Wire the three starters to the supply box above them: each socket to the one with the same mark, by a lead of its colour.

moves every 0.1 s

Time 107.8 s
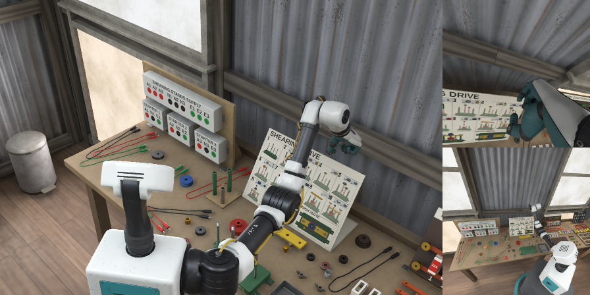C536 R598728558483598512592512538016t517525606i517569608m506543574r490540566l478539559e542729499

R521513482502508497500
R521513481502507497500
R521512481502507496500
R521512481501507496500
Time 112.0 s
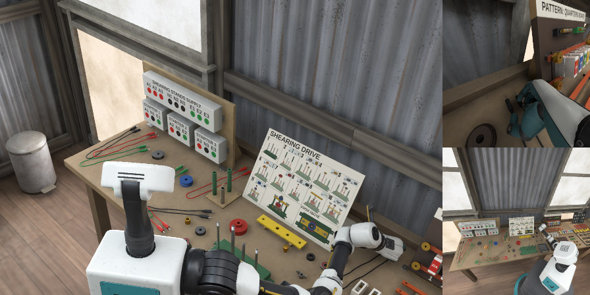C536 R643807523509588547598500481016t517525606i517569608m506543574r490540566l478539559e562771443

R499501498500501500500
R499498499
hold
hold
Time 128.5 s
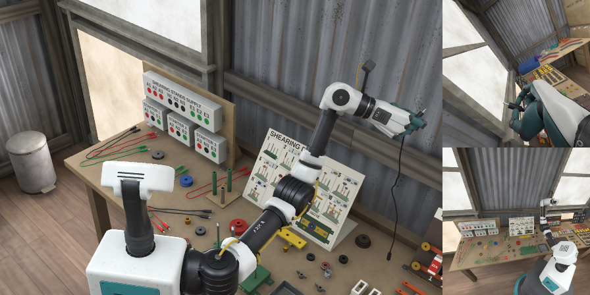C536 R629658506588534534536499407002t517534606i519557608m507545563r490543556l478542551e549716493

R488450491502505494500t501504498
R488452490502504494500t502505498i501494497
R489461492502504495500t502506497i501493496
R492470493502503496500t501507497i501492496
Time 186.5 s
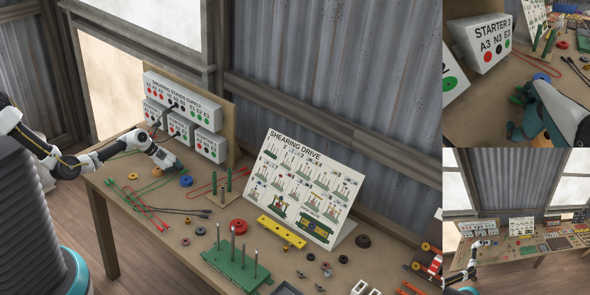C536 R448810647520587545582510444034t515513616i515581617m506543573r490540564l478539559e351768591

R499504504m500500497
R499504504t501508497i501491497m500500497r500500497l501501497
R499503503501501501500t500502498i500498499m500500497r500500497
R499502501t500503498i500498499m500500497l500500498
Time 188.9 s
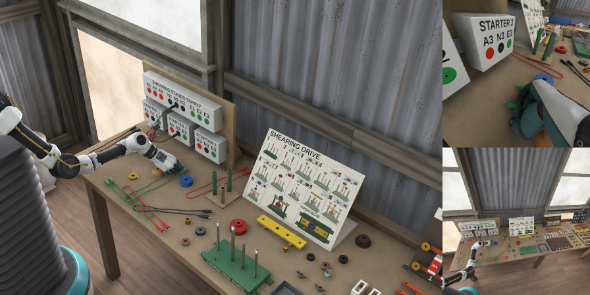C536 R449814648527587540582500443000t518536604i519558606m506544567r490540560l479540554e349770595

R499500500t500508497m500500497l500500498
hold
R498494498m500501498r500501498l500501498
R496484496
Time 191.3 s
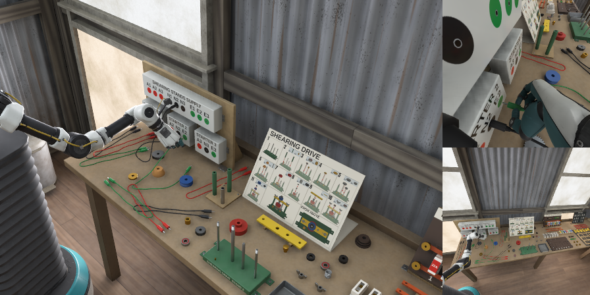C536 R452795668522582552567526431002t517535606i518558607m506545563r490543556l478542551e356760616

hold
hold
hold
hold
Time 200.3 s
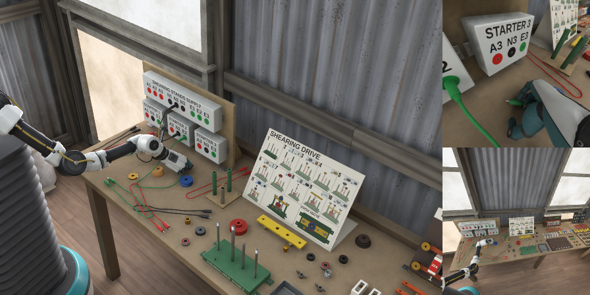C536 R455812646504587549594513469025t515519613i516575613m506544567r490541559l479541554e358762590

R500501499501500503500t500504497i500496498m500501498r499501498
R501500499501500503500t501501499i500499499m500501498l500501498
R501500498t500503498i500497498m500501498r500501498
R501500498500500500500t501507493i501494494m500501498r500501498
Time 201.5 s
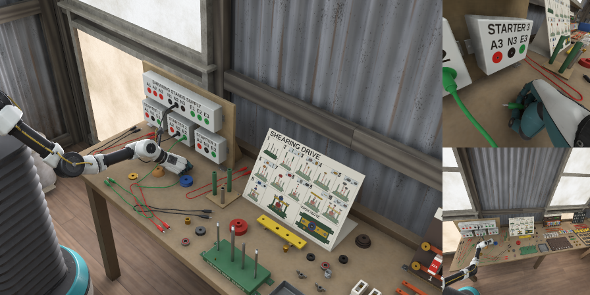C536 R457814646516587546595499468003t518535605i519560605m506545563r490543555l478542550e356765591

Rt501507497i501493498
Rt501507497i501492498
Rt501508497
hold
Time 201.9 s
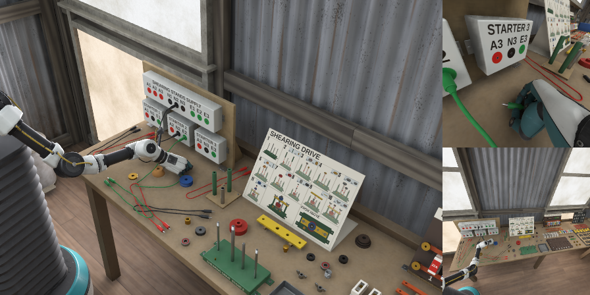C536 R458814645516587546595499468002t518536605i519559606m506545563r490543555l478542550e356765591

Ri501492497
hold
hold
hold
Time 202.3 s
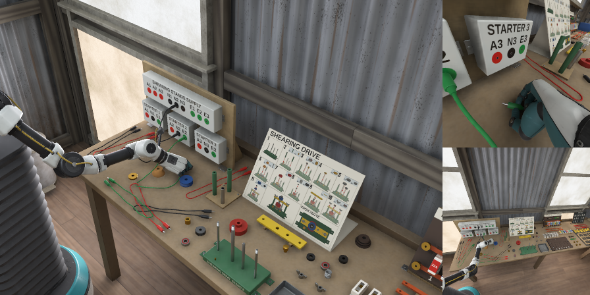C536 R458814645516587546595499468001t518536605i519559606m506545563r490543556l478542550e356765591

hold
hold
hold
R497490498
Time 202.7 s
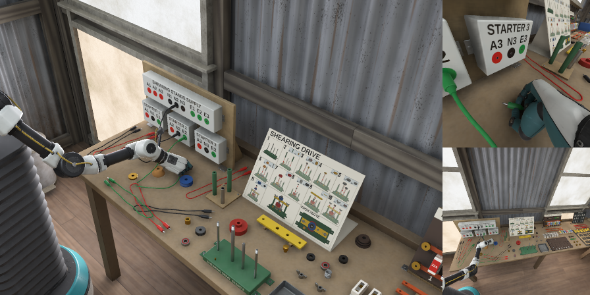C536 R458814645516587546595499468001t518536605i519559606m506545563r490543556l478542550e356765591

R496480496
R496469495500502500500
R496466495500504501500
R499458496500508501500
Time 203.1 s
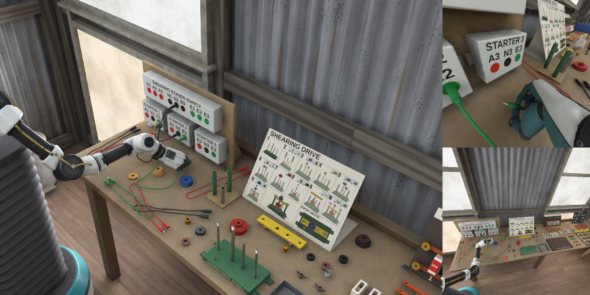C536 R456805644517588545594500466001t518536606i518558606m506545563r490543556l478542550e357763585

R502453497500512501500
R504446498500515501500
R505442498500517502500
R505440498501518502500t501509495i502491496
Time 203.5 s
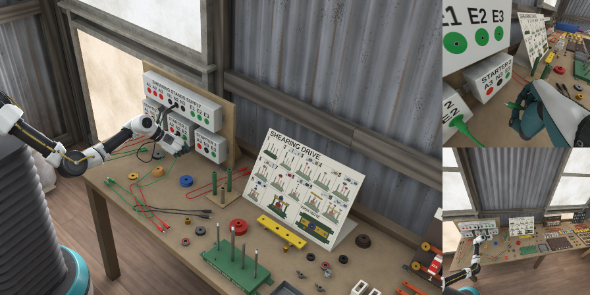C536 R458787642523588542587501451001t518536606i518558606m506545563r490543556l478542550e362759586

R505441499501518502500
R506444500500517502500
R508449503500516502500
R513464510500512501500
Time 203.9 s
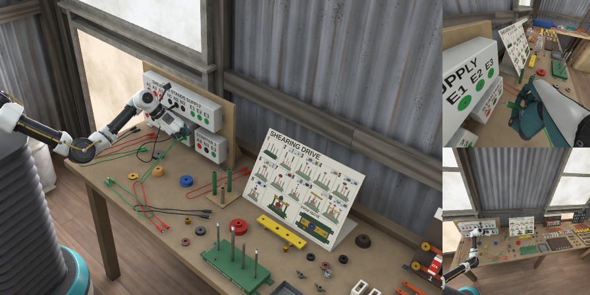C536 R462762642531588536570504429001t519536606i519558607m506545563r490543556l478542550e368752600

R518478517500507500500
R518491519500503500500
R516497517
R508499510
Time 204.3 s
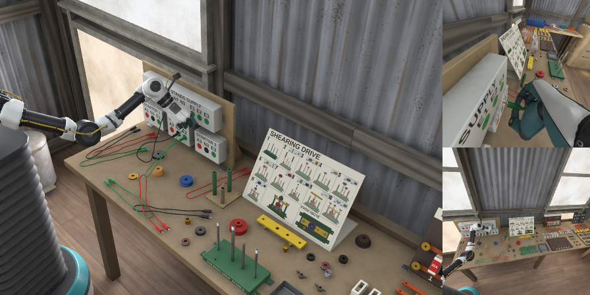C536 R469758649532588534565505424001t519536606i519558607m506545563r490543556l478542550e370743615

R502498503
hold
R498498499
hold
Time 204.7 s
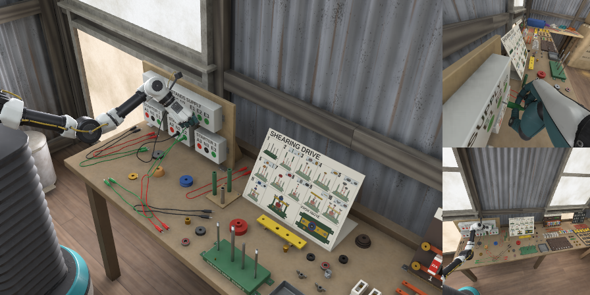C536 R470757650533588534565505424001t519536606i519558607m506545563r490543556l478542550e370742617

hold
hold
R497498500
hold
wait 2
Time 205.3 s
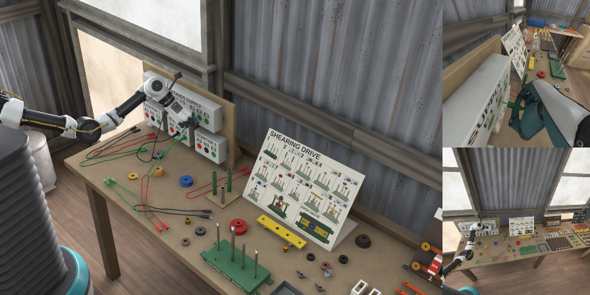C536 R470758650533588534565505424001t519536606i519558607m506545563r490543556l478542550e370743617

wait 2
R499499499499500501500
R499500498499499502500
hold
R499498499
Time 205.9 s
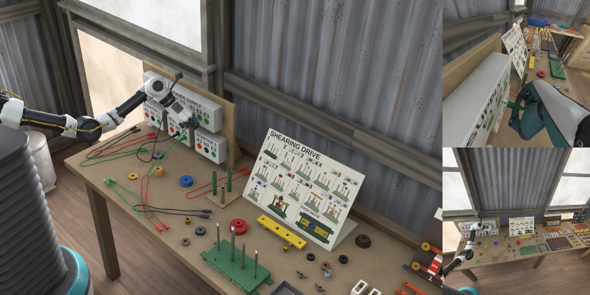C536 R470758650531589533566505425001t519536606i519558607m506545563r490543556l478542550e370742617

R500497501
R501497503
R501496503499500500500
R500495502
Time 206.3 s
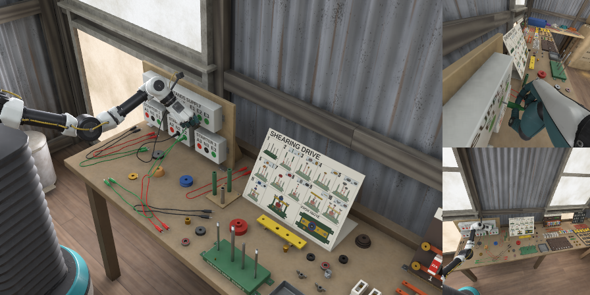C536 R471758650531589533566505425001t519536606i519558607m506545563r490543556l478542550e370740619

hold
R499496499
hold
hold
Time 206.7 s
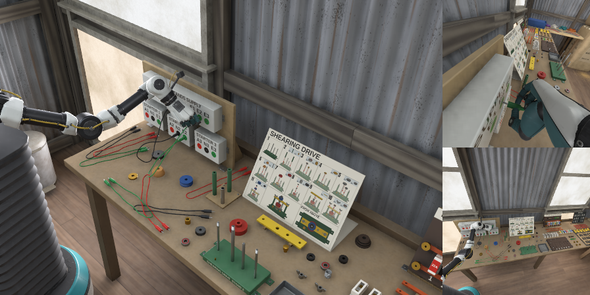C536 R471757651531589533566505425001t519536606i519558607m506545563r490543556l478542550e371740619

hold
R497499498
R495500497
R494501495
R494500495
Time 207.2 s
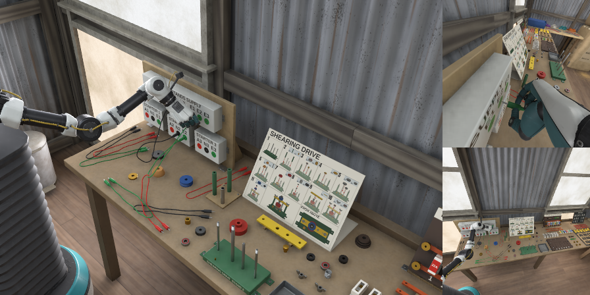C536 R470758650531589533566505425001t519536606i519558607m506545563r490543556l478542550e370741618

R495499497
hold
hold
hold
hold
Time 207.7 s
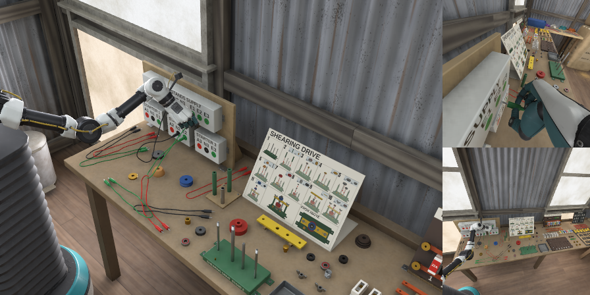C536 R470758649531589533566505425001t519536606i519558607m506545563r490543556l478542550e370742617

R499499500501501499500
R500500501502502499500
R501501502502502499500
R501500503501502498500
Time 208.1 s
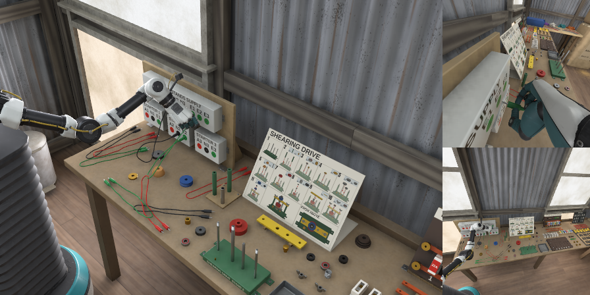C536 R470759649532589533565505424001t519536606i519558607m506545563r490543556l478542550e370742617

R500499502
R500498501
R501497501
R501496502
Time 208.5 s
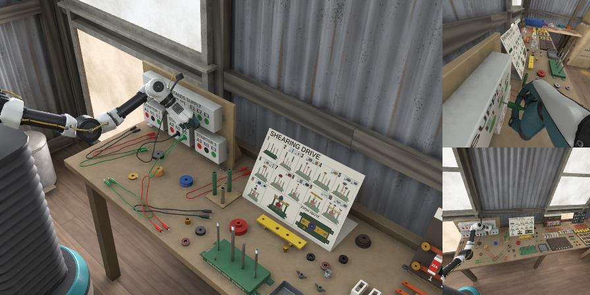C536 R471759650534588533564505423001t519536606i519558607m506545563r490543556l478542550e370742618

R501494502
R500493502
R500494501
hold
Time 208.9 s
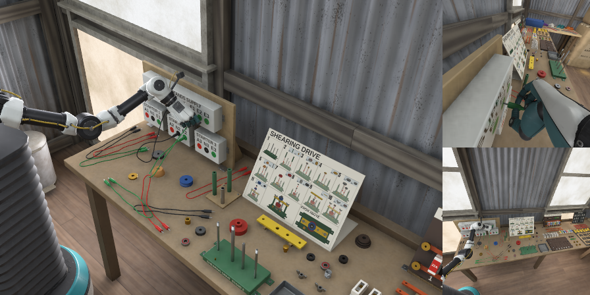C536 R472758651534588533564505423001t518536606i519558607m506545563r490543556l478542550e370740620

hold
hold
R499497501t502515492i502486492m500500501r500500501l501500501
R500496502t503521487i503481487
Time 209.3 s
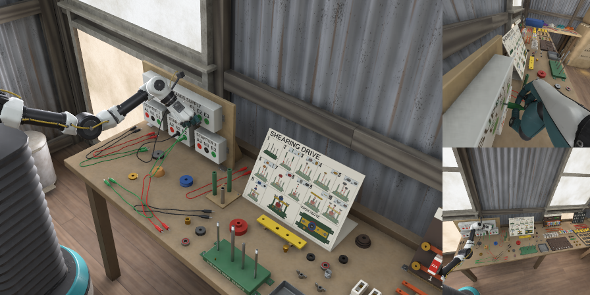C536 R472758651534588533564505423001t518536606i519558607m506545563r490543556l478542550e370740620

R501496504t504522486
R501497504i505480486r499500499
R501497505t504522486m500500499
R501497505
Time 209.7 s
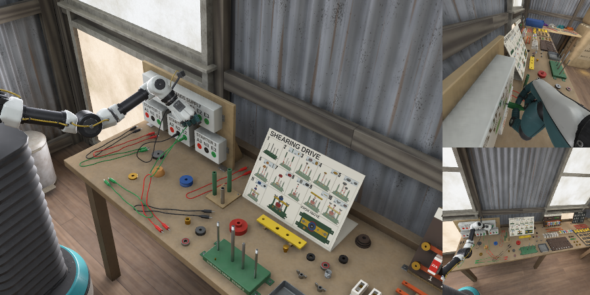C536 R472758652534588533564505423000t518536606i518558607m506545563r490543556l479542551e370738622

R502497506501500500500
R502498507
R502498508
R503498509
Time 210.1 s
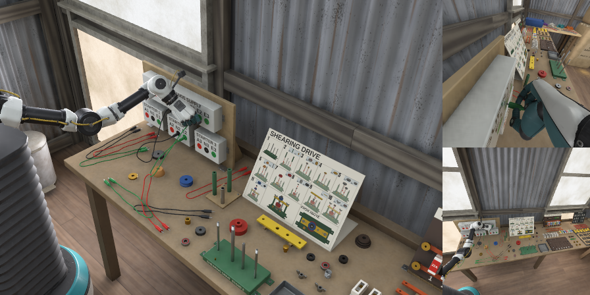C536 R473758653533588533563505423000t517537606i518558607m506545562r489543556l478542551e370737623

R503498510
R503498510
R502498510
hold
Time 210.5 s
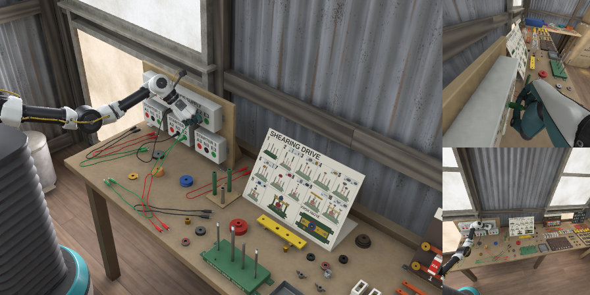C536 R474757654534588533563505423000t516537605i518558607m506545562r489543556l478542551e371735625

hold
hold
hold
R500498508
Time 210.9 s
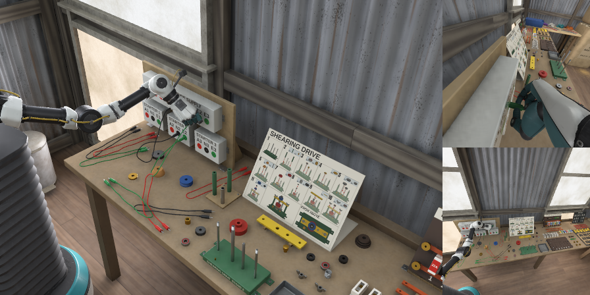C536 R474757654534588533563505422000t516537605i518558607m506545562r489543556l478542551e371735625

R501498508t506523485i505478484
R501498509t507523485
R501498510
hold
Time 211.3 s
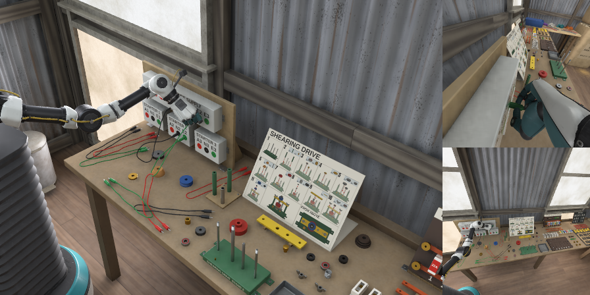C536 R474757654534588533563505422000t516538605i518559607m506545562r489543556l478542551e371735625

Rt505523483
hold
hold
R499498504t505519487i504480487
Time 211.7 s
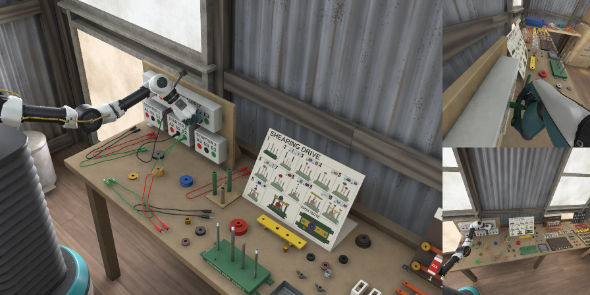C536 R474757654534588533563505422000t515538605i518559607m506545562r489543556l478542551e371734626

R498498499t505516490i504483490
R498499498t505514492i503485492
R497499499t503510495i502489495
Rt501504498i501496498
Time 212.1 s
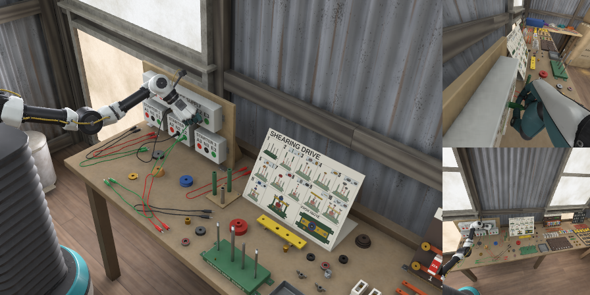C536 R474757654534588534564505423000t516537606i518559607m506545562r489543556l478542551e371736624

R497499499t499499500i500501500
R490498492t499497500i500503500
R480497482t499499500i500501500
R468497474t500498500i500501500
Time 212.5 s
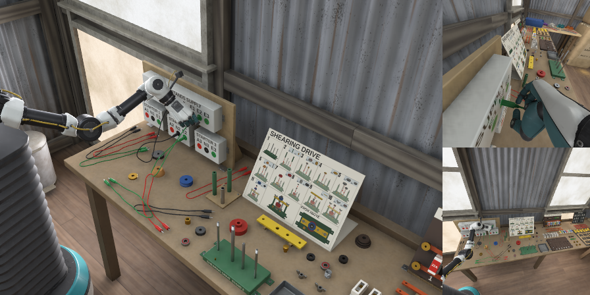C536 R471757651534588534564505423003t515535606i518562608m506545562r489543556l478542551e370741619

R460498472t500490500i499508500m500499503r500499502l500499501
R451503478500499500500t498479504i497520505m500499507r501497503l500500503
R447506487t498479511i497522511m500498507r500498506l500499503
R453508502499498499500t499484510i498515509m500499507r500499504l501498506
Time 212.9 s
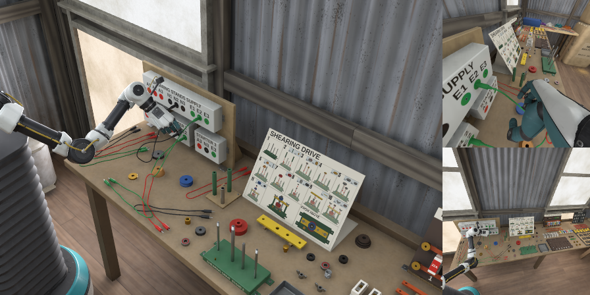C536 R450759642534588534564505423033t514515613i515583616m506543569r490540561l478541554e365755599

R463507513m500500505r500500503
R468508520498498499500t500495502r500500502l500500503
R470507521498498499500t500498501m500501502r500500502l500500502
R470507521499498499500t501499500r500500502
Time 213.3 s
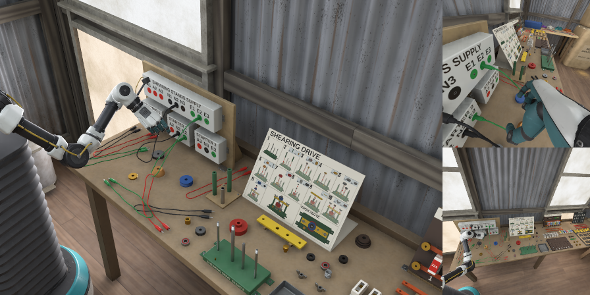C536 R439762649535588533566502425041t514509617i515585618m506543573r490540563l478540558e357762602

R470507521499498499500r500500502
R471507522499498499500r500500502
R471507522499498499500
R471507523499498498500
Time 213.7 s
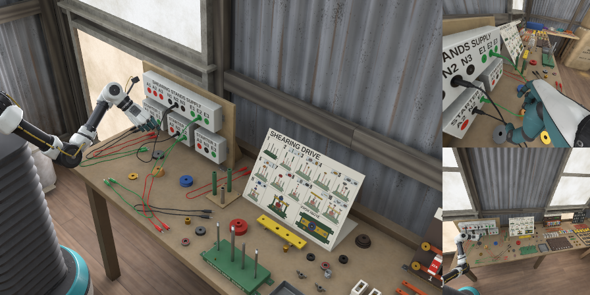C536 R428766657535588533568500427041t515508617i515585618m506544574r490540566l478539559e347768611

R471508522499498498500
R471508522499498499500
R472508522499498499500
R477512523498497498500
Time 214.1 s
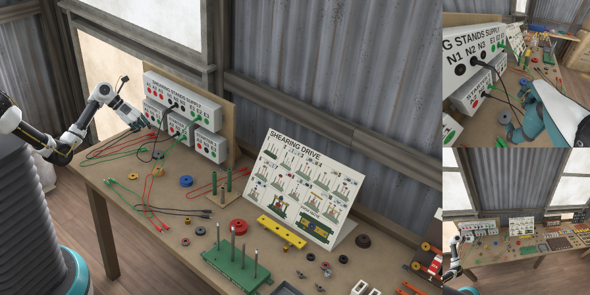C536 R415770668536588532570497429041t515508617i515585618m506544574r490540566l478539559e335772620

R483517524498497498500
R487520524498497498500
R489520524
R494522522499498499500
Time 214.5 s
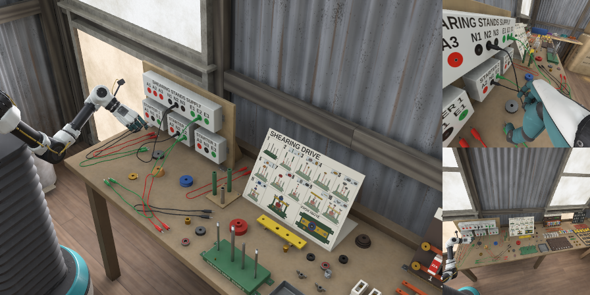C536 R411779678537588531573493432041t515508617i515585618m506544574r490540566l478539559e326773626

R502523520499497498500
R506524519499497498500
R508526520499498498500
R510532522499498499500
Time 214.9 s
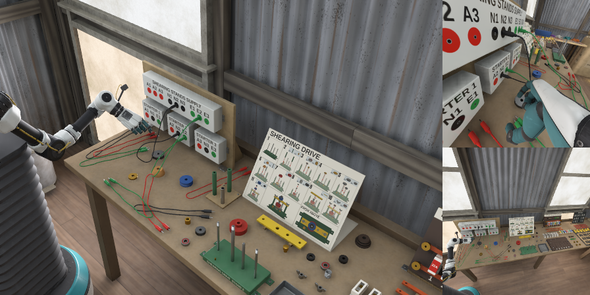C536 R414790686538587530575490434041t515508617i515585618m506544574r490540566l478539559e325772629

R512539522499498499500
R510537517
R507528511500499499500
R503514505
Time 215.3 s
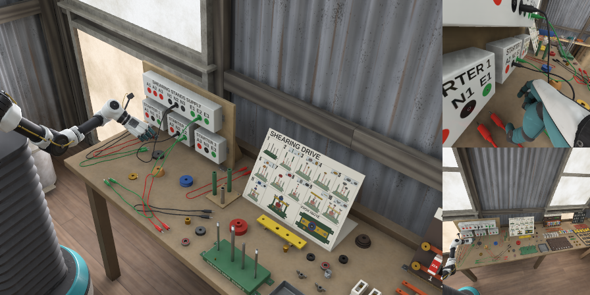C536 R418804693538587530576489436041t515508617i515585618m506544574r490540566l478539559e328769633

hold
R499498500
hold
hold
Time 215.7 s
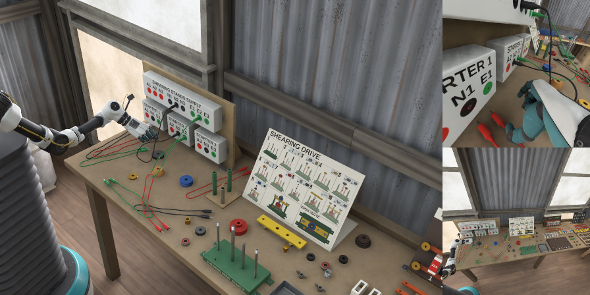C536 R418805693538587530576489436041t515508617i515585618m506544574r490540566l478539559e328769633

R504500505501502500500
R508503511501503500500
R509505512501503499500
R507508509500502500500
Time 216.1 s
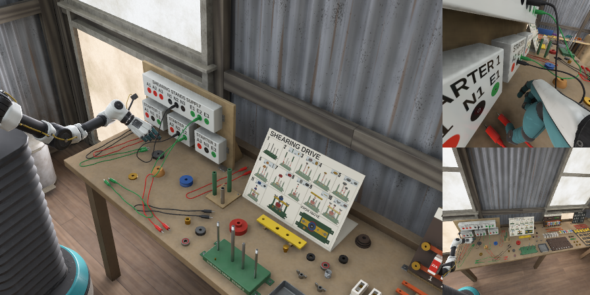C536 R421807696540587530573489433041t515508617i515585618m506544574r490540566l478539559e331765637

R504508505
R502508503500501500500t500502497i500498496
R500506500t500503500i500497500
R501504499500500499500t501507500i501494500m500500498r500500498l500500499
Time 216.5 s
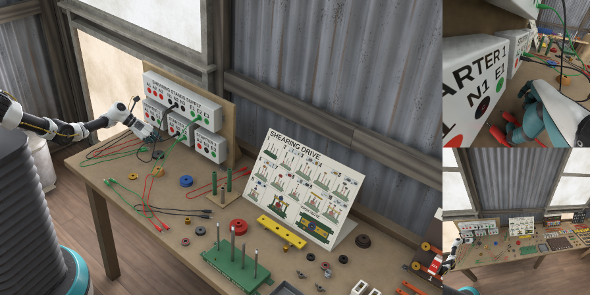C536 R423810698540587529573489432038t515510616i515583617m506544574r490540566l478539559e333761640

R501502497t501511499i501490499m500500497r500500497l501500497
R501504497499500499500t500510498i501490497m500500497r500500497
R500504497498500499500t500509497i501492497m500500497r500500497l501501497
R500503497t499503499i500498499m500500497r500500497l501500498
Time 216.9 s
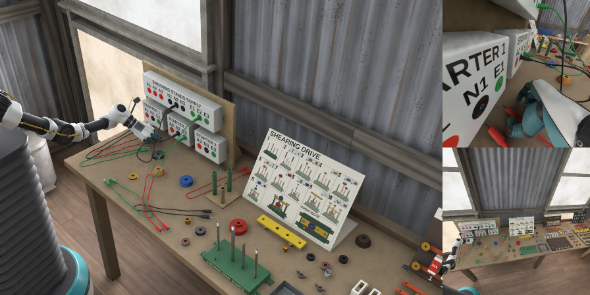C536 R423812697541587528573488433021t518522613i516571614m506544570r490540562l479540556e334761640

R498502498499500499500t499503499i500498499m500500497r500500497l500500498
R497501499499500498500t498500499i500501499m500500497r500500497l500500498
R496501500498500498500t498502498i500499498m500500497r500501497l500500498
R496500500498500498500t498499499i500501499m500500497r500501497l500501498
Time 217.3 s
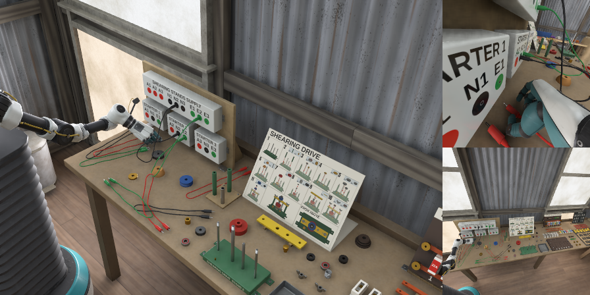C536 R423812697543586527572485433019t518524611i516571613m506544566r490540558l479540553e333761640

R496500500498500498500t498502497i500497496m500500497l500501498
R495500500498500498500t499503494i501496493m500500497r500501498l500501498
R495500500t500509493i503487492m500501498
R496499500500500500500t501509495i502492496m500501498r500501499l500501499
